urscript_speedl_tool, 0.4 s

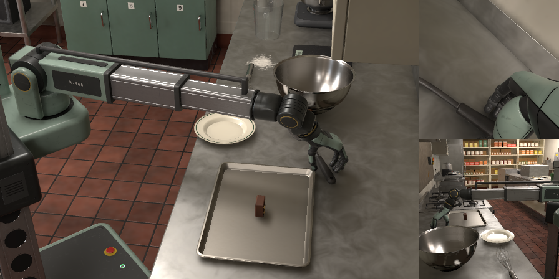R 298 1055 1459, -1 100 2, 98 1 20, 39, tips 15 20 124, 21 73 125, 4 74 125, -13 74 122. Camera 1073, -1 55 84, 100 2 0

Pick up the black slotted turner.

speedl(in_tool([0.000, 0.000, 0.006, 0.00, 0.00, 0.00]), a=5)
rq_move(156)
set_thumb([0.000, 0.005, 0.000])
set_index([0.000, -0.004, 0.000])
set_middle([0.000, 0.000, 0.000])
set_ring([0.000, -0.005, 0.000])
